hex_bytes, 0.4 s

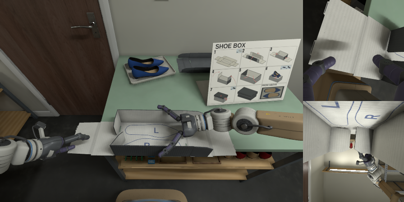R 21 483 264, -96 28 0, 1 2 -100, 126, tips 0 -102 126, 0 100 130. L -282 515 222, 34 81 49, 82 -51 27, 61, tips 0 40 146, 0 -38 147. Base. Head 0 50. Camera 1371, 0 77 64, 100 0 0

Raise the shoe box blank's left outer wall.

8027FD7FC80080080000080080080080080D8004DA5C28515F08F656B9CD8007D77FF8008277FF800800800800800
